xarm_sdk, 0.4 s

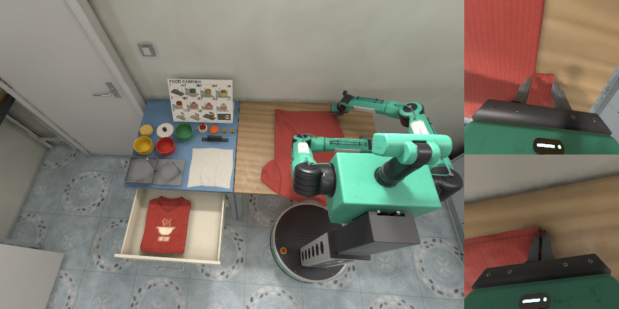R 763 -98 193, 29 0 -96, 0 -100 0, 4. L 368 -167 235, 0 0 -100, 1 -100 0, 44. Base. Camera -300 485 1625, 45 7 -89, 6 -100 -5
right.set_servo_cartesian([763.1, -98.0, 192.9, 180.0, -16.9, -0.1])
right.set_gripper_position(31)
left.set_servo_cartesian([368.1, -166.7, 234.8, -179.8, -0.2, 0.4])
left.set_gripper_position(343)
base.move(0.0, 0.0, 0.0)

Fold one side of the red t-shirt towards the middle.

right.set_servo_cartesian([763.1, -98.0, 192.8, 179.9, -16.9, -0.1])
right.set_gripper_position(40)
left.set_servo_cartesian([313.9, -218.2, 228.2, -179.9, -0.2, 0.3])
